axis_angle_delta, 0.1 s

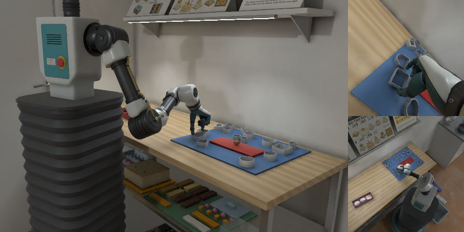R 413 -349 56, 0 0 -100, 99 -14 0, 43, tips 15 7 124, 15 86 125, 6 43 74, -10 40 66, -22 39 59. Base. Camera -915 -1019 500, 83 50 -25, 52 -85 1

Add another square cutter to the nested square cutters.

position: 0.1 0.0 -0.1; gripper: 4.3; thumb: 0.0 0.0 0.0; index: 0.0 0.0 0.0; middle: 0.0 0.0 0.0; ring: 0.0 0.0 0.0; little: 0.0 0.0 0.0
base: 0.0 0.0 0.0
